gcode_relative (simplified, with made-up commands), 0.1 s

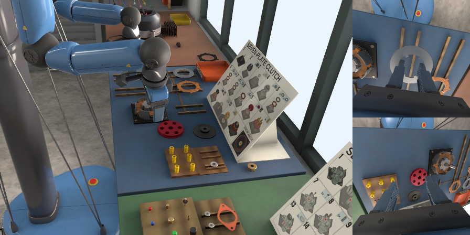R 359 -251 164, 3 35 -94, -22 92 34, 63. L 299 131 87, 0 1 -100, -6 100 1, 31. Base. Camera 295 -1065 697, 13 81 -57, 99 -13 4

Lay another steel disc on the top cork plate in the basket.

T2 G91 G1 X7.0 Y-21.3 Z6.4 A0.0 B0.0 C0.0 S33.9
